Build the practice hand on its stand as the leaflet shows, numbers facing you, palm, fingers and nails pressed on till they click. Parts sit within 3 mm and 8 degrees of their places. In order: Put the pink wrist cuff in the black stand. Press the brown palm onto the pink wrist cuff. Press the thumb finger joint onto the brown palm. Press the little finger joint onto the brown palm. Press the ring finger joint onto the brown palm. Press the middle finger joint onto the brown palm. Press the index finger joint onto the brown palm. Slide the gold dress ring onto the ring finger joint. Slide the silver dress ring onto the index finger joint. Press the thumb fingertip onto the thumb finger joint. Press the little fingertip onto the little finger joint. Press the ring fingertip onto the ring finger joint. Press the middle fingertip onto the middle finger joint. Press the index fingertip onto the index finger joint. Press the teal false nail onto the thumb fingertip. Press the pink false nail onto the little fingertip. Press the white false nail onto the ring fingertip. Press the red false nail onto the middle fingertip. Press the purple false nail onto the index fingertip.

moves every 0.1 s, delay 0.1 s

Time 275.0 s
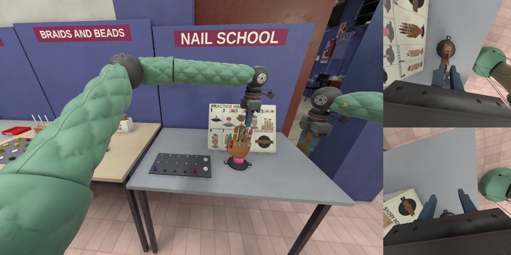C526 R629592380500600500489500401053e679539264 L568573400501600500490500400014e443512376

L459503487
L451518486
L453526487e459511499
L456532487e463513499
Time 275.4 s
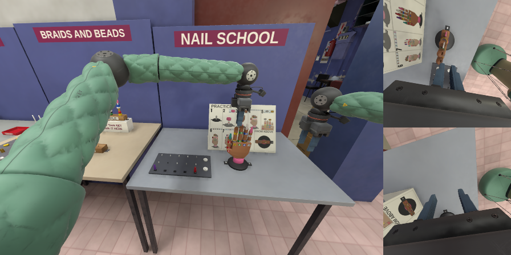C526 R629592380500600500489500401053e679539264 L554573396501600501491501400014e428512375

L458533487e464515499
L457536487
L458535488
L459536488
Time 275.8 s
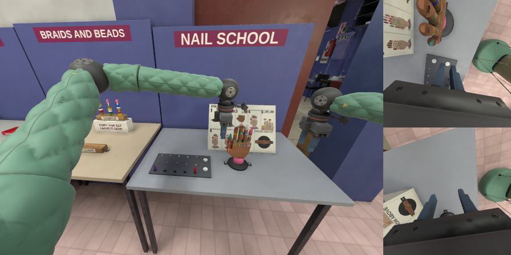C526 R629593380500600500489500401053e679539264 L535588390501600500490501400014e410518374

L460537488e468520495
L461538488500499501500e468516493
L461538488
L465535490
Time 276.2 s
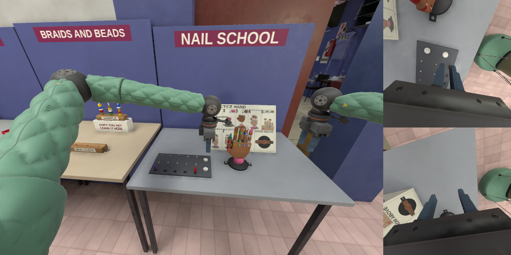C526 R629592380500600500489500401053e679539264 L518603385501600500491501400014e395525371

L470533491
L480525493
L489514496e495507499
L496506498e499500500
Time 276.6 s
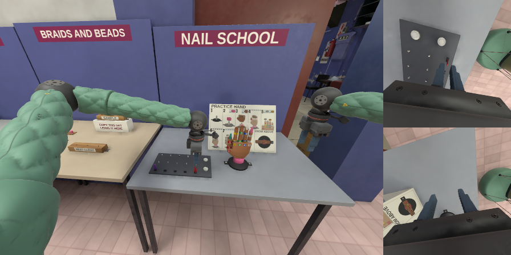C526 R629592380500600500489500401053e680539264 L506617382500600500491500400014e384534368

hold
hold
hold
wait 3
L501501500
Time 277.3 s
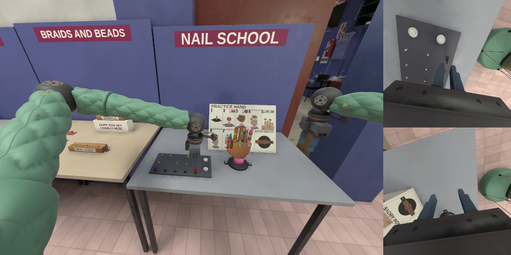C526 R629592380500600500489500401053e679539264 L505618381500600500491500400014e383533368

hold
L501500499
L500500499
hold
